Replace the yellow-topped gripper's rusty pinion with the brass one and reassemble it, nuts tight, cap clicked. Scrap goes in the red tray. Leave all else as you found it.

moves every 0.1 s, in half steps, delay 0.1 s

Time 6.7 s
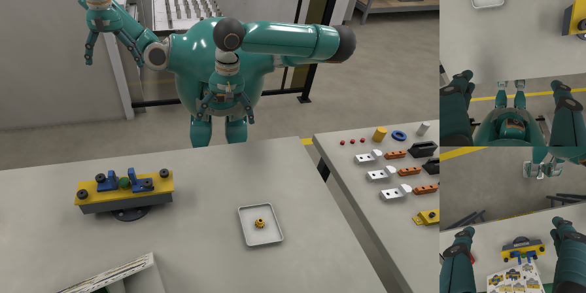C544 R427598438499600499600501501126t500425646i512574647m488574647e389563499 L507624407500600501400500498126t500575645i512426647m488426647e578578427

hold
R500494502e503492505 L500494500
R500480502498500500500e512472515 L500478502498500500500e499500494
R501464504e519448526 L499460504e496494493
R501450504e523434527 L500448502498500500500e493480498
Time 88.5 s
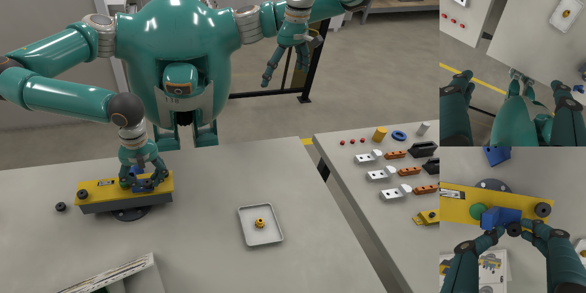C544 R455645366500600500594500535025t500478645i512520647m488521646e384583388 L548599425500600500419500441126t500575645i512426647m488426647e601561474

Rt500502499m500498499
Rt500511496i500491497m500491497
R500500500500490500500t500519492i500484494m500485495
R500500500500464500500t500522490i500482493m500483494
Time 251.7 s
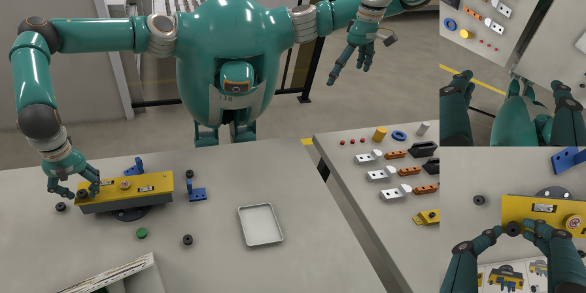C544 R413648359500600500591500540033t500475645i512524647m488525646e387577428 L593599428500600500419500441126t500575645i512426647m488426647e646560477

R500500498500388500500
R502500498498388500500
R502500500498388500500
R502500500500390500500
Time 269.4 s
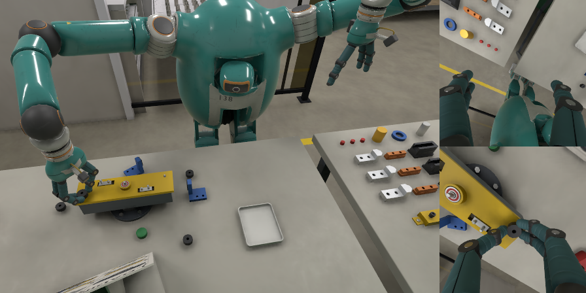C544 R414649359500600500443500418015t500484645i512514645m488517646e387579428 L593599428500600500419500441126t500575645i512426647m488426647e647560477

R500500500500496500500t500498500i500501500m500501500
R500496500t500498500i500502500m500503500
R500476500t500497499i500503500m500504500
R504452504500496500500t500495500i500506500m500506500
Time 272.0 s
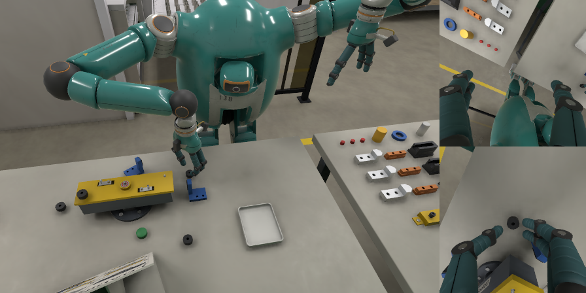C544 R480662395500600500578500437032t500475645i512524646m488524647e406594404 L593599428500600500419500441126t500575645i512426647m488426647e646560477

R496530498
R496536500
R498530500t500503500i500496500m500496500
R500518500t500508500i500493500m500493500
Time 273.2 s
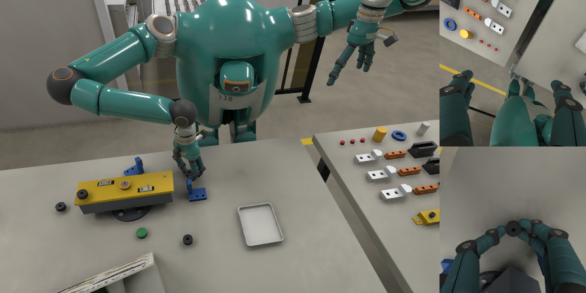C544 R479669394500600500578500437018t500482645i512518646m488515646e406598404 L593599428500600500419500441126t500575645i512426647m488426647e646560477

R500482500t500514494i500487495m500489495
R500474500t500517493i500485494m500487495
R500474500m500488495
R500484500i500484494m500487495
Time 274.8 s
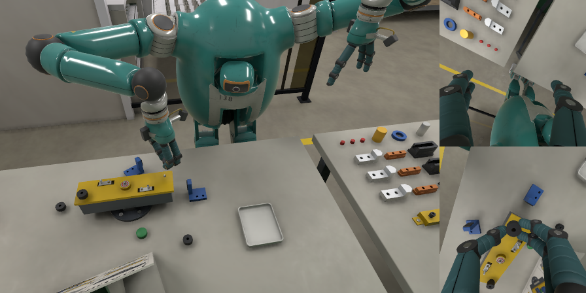C544 R466640380504600499567497426015t500483644i512517646m488514645e397581413 L593599428500600500419500441126t500575645i512426647m488426647e646560477

R491540491t500517493i500484495m500488496
R498528498
R500510500
hold
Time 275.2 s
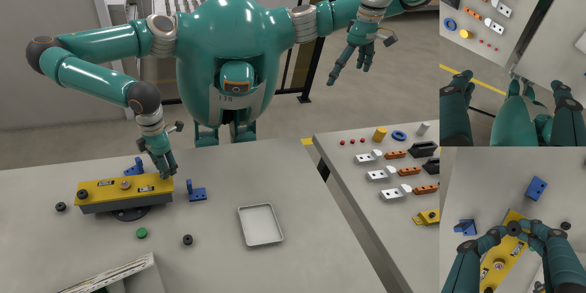C544 R464647378504600498567496425015t500483644i512517646m488514646e396583414 L593599428500600500419500441126t500575645i512426647m488426647e647560477

hold
R502502500500502502500
R502502500502502504500
R502502500
R500504500t500516494i500485494m500490496
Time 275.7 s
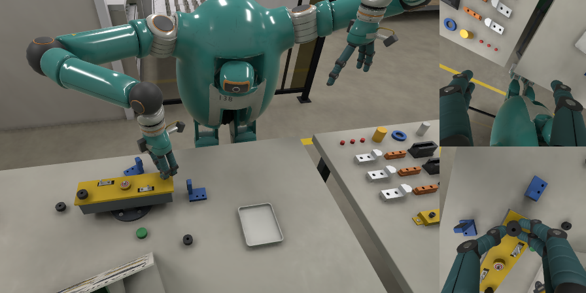C544 R464647378503600499566497425015t500483644i512517646m488514646e397583413 L593599428500600500419500441126t500575645i512426647m488426647e647560477

R500508500t500514495i500486495m500491497
R500510500500504500500t500512495i500488495m500493497
R502506502500526504500t500511496i500489496m500494498
R502504502502554506500
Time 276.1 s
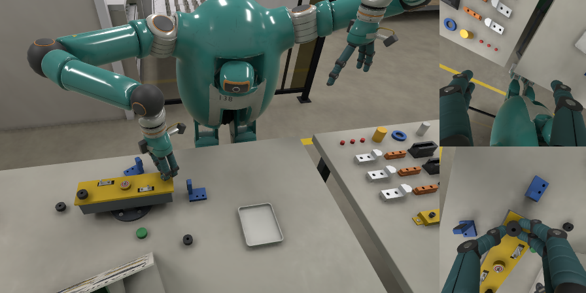C544 R464648378503600499565498424016t500483645i512517646m488514646e397584413 L593599428500600500419500441126t500575645i512426647m488426647e647560477

R502504502502582504500
R502504500500602502500t500513495i500488495m500492497
R500504500500610500500i500487495
R500504500500614500500e500494500
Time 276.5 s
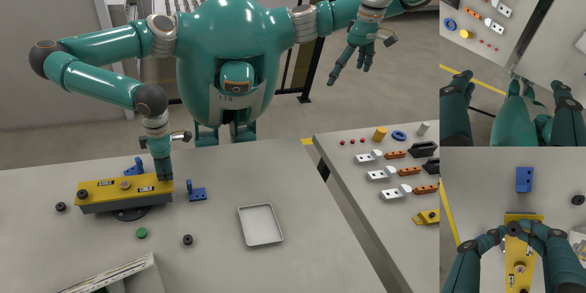C544 R465648378500600499516499401016t500483645i512517646m488514646e398584411 L593599428500600500419500441126t500575645i512426647m488426647e647560477

R500504500500614500500
R500504500500612500500
R500506500500612500500
R500506500500614500500
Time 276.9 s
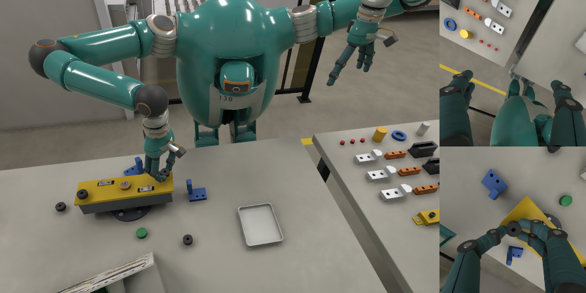C544 R465648378500600499438499422016t500483645i512517646m488514645e399584411 L593599428500600500419500441126t500575645i512426647m488426647e647560477

R500506500500614500500
R500506500500612500500e500496500
R498506500500614500500t500514494
R498506500500614500500
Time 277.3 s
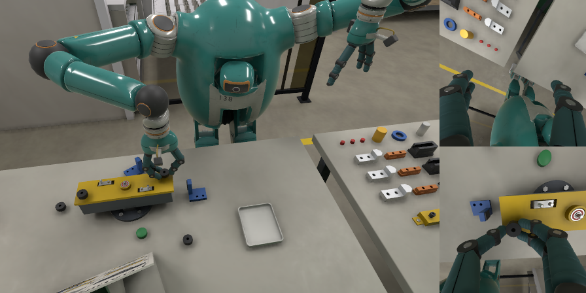C544 R465648377500600499400500493016t500482645i512517646m488514645e399584411 L593599428500600500419500441126t500575645i512426647m488426647e647560477

R498506500502612500500
R498506500502612500500t500515494i500486495
R498506500500614500500e500496500
R496504498498614500500t500516493i500488496m500489496
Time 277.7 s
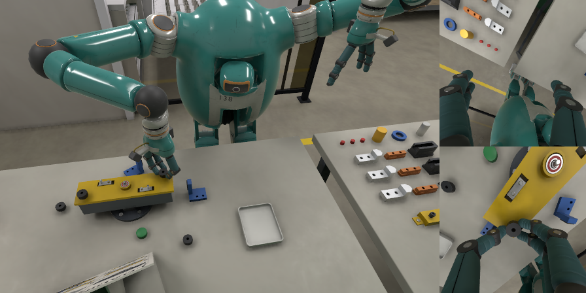C544 R465648377500600500428500569016t500483645i512517646m488514646e399584411 L593599428500600500419500441126t500575645i512426647m488426647e647560477

R496504498498612500500
R496504498500612500500
R496502500500612500500
R496502502500614502500e498494502
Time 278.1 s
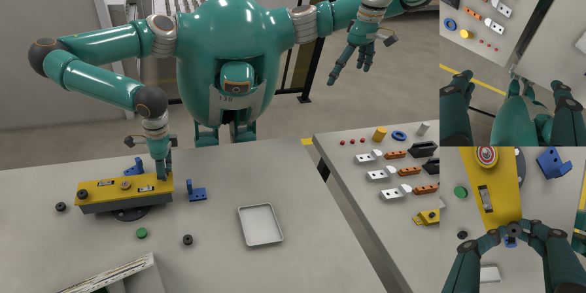C544 R465649377500600499502501600015t500483644i512517646m488514646e399583411 L593599428500600500419500441126t500575645i512426647m488426647e647561477

R496504502500614502500
R496504504500612500500
R498502504500604500500
R498502504502594500500t500512496i500491497m500492497
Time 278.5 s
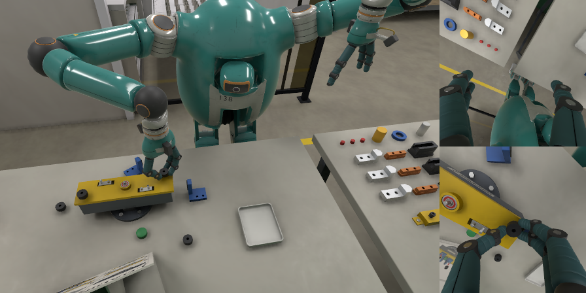C544 R464649377500600499576501566016t500483644i512517646m488514646e399582411 L593599428500600500419500441126t500575645i512426647m488426647e647560477

R500504504502568500500t500504499i500497499m500497499
R500504504500538500500t500499500i500501500m500501500
R500502504500516500500t500498500i500502500m500502500
R500502504500500500500t500497500i500504500m500503500
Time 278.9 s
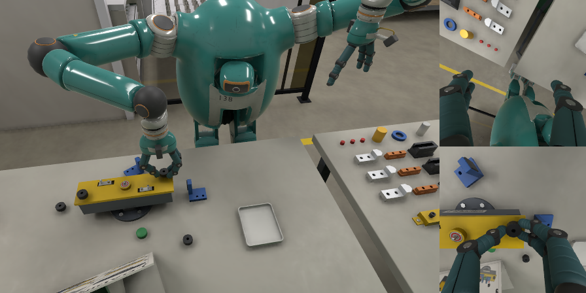C544 R464649377500600500598500521018t500481645i512517646m488515646e398582411 L593599428500600500419500441126t500575645i512426647m488426647e646560477

R500502502500476500500t500497500i500505500m500504500
R500500500500452500500t500495500m500508501e500494500
R500500500500424500500i500503501m500509501
R500500498500400500500m500505500
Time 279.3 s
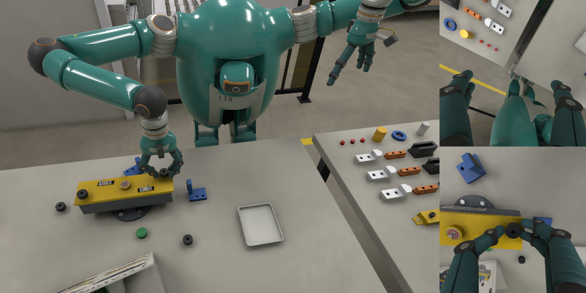C544 R464649378500600500593500536027t500477645i512522646m488520646e398582412 L593599428500600500419500441126t500575645i512426647m488426647e647561477

R500500498500390500500i500502500m500502500
R500500498502388500500i500501500
R502498498502388500500e500496500
R502498500500390500500
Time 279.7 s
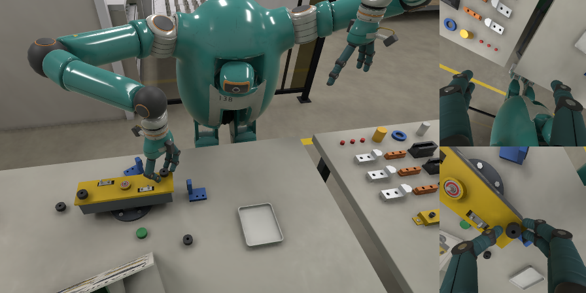C544 R464649377500600500541500591033t500475645i512524646m488525646e398583411 L593599428500600500419500441126t500575645i512426647m488426647e647561477

R502498500500390500500
R502502500500388500500
R502500500500388500500
R502500502500388500500
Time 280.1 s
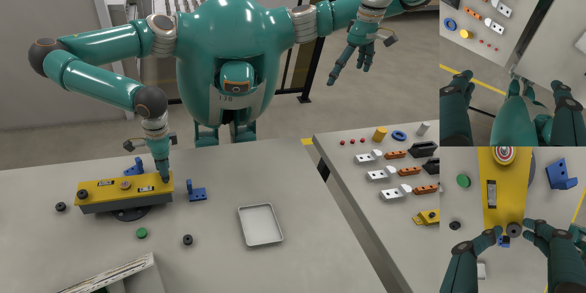C544 R465648377500600500461500592033t500475645i512524646m488525646e399583411 L593599428500600500419500441126t500575645i512426647m488426647e647560477

R500500502500388500500e500498500
R500498500500390500500
R502498500502390500500
R502500502502388500500
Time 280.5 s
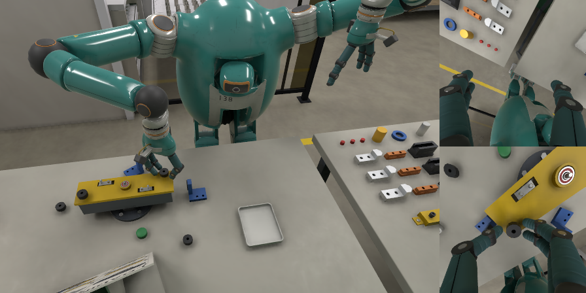C544 R465648377500600499406500533033t500475645i512524646m488525646e399583411 L593599428500600500419500441126t500575645i512426647m488426647e647561477

R500500502500388500500
R498498502500388500500e498496502
R498498502500388500500
R500500502500388500500
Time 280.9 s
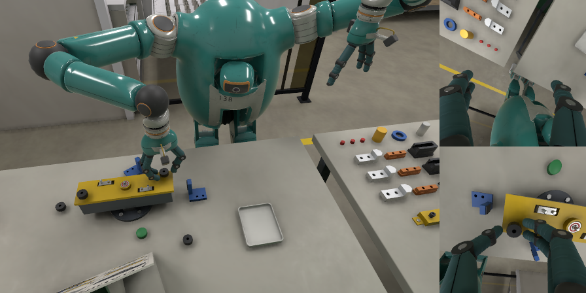C544 R465648378499600500412499453033t500475645i512524646m488525646e399584411 L593599428500600500419500441126t500575645i512426647m488426647e647561477

R500500502502390500500
R500500500502390500500e498496502
R498498500500388500500
R498498500500388500500
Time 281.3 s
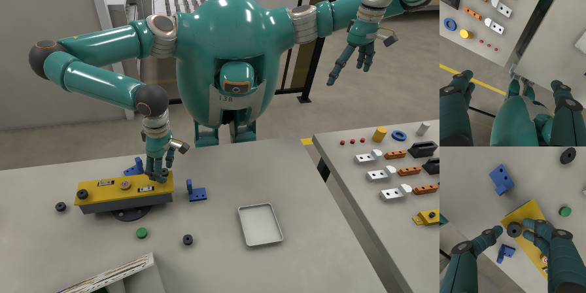C544 R465648378500600500475500403033t500475645i512524646m488525646e399584411 L593599428500600500419500441126t500575645i512426647m488426647e647561477

R498502502502396500500
R500500500502408500500t500503500i500496500m500496500
R500498500500430500500t500504500i500495500
R500500500500456500500i500495500m500496500
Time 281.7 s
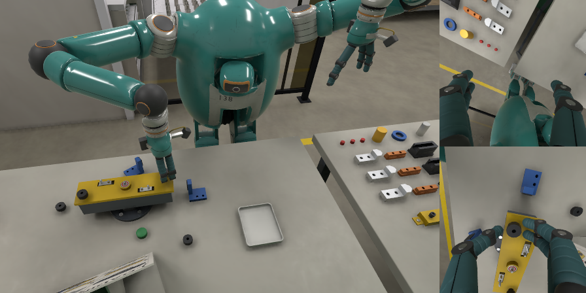C544 R465648378500600500549500413032t500475645i512524647m488524646e398584411 L593599428500600500419500441126t500575645i512426647m488426647e647560477

R498500500500480500500t500504500i500495500m500496500
R500500500500494500500t500504500m500496500
Rt500501500i500499500m500499500
Rt500507498i500494498m500494498
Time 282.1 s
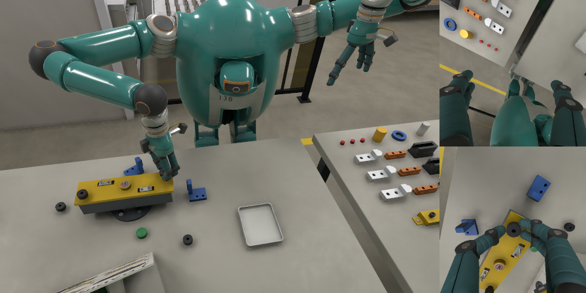C544 R464648378500600500566500425021t500480645i512517647m488519647e398584412 L593599428500600500419500441126t500575645i512426647m488426647e647560477

R500500500500504500500t500514494i500489496m500488496
R500500500500528500500t500511496i500491497m500491497
R500500500500556500500t500512495i500492497m500490497
R502500500500582500500t500514495i500491497m500488496e500492500
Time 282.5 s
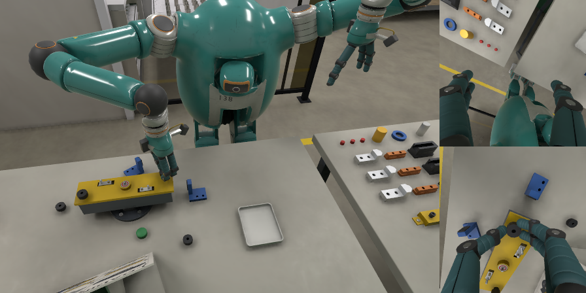C544 R465648378500600500555500417017t500482644i512514646m488518646e398585412 L593599428500600500419500441126t500575645i512426647m488426647e647560477

R502500500500600500500t500515494i500490496
R500500500500608500500i500489496m500487495
R500500498500610500500t500516493i500488496m500485495
R500500498500612500500t500513495i500490497m500487496
